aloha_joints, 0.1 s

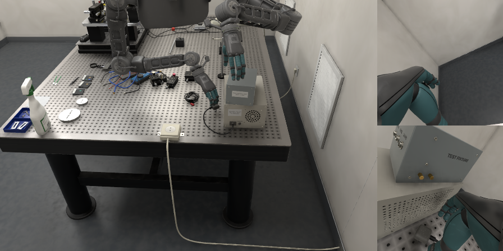R joints -6 10 -71 110 -28 -71 59, 221 132 87, -5 16 -99, 96 29 0, 62, tips 15 9 125, 21 86 126, 4 85 125, -12 86 122. L joints 56 47 -57 131 41 -97 67, 466 138 369, 0 0 -100, -100 0 0, 96, tips 15 12 123, 21 -106 124, 4 -106 125, -13 -107 122. Torso joints 481. Base. Camera 1498 -230 941, -78 15 -61, 21 98 -4
[0.976, 0.818, -0.995, 2.289, 0.712, -1.695, 1.165, 1.00, 0.015, 0.012, 0.123, 0.021, -0.106, 0.124, 0.004, -0.106, 0.125, -0.013, -0.107, 0.122, -0.099, 0.171, -1.231, 1.928, -0.482, -1.239, 1.034, 0.64, 0.015, 0.009, 0.125, 0.021, 0.086, 0.126, 0.004, 0.085, 0.125, -0.012, 0.086, 0.122, 0.481, 0.000, 0.000, 0.000]

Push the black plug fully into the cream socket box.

[0.976, 0.818, -0.995, 2.289, 0.712, -1.695, 1.165, 1.00, 0.015, 0.012, 0.123, 0.021, -0.106, 0.124, 0.004, -0.106, 0.125, -0.013, -0.107, 0.122, -0.102, 0.164, -1.236, 1.918, -0.489, -1.235, 1.039, 0.65, 0.015, 0.008, 0.125, 0.021, 0.085, 0.126, 0.004, 0.086, 0.125, -0.012, 0.086, 0.122, 0.481, 0.000, 0.000, 0.000]
